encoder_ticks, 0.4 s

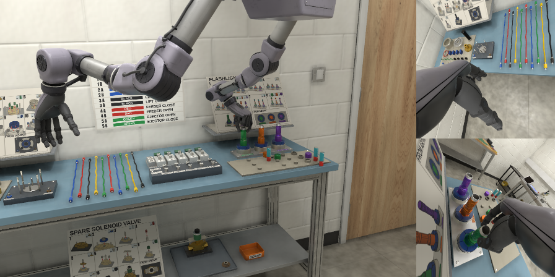R joints 27 6 41 -7 -103 161, 400 -387 985, 0 0 -100, -96 -27 0, 13, tips 15 27 124, 22 65 125, 5 45 63, -12 43 56, -28 41 51. L joints 17 27 85 26 -87 3, 492 451 1140, -37 -5 -93, -93 -7 37, 96, tips 15 12 123, 26 -105 124, 5 -106 125, -16 -106 122, -40 -102 103. Torso joints 780. Base. Camera -441 945 1402, 60 -75 -28, -79 -61 -3
2355,2115,2513,1974,876,3877,13,15,27,124,22,65,125,5,45,63,-12,43,56,-28,41,51,2247,2354,3011,2349,1054,2078,96,15,12,123,26,-105,124,5,-106,125,-16,-106,122,-40,-102,103,780,0,0,2048

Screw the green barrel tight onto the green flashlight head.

2293,2090,2594,1854,905,3712,19,15,22,123,22,70,125,5,45,62,-12,43,56,-28,40,51,2246,2354,3012,2350,1054,2078,96,15,12,123,26,-105,124,5,-106,125,-16,-106,122,-40,-102,103,780,0,0,2048
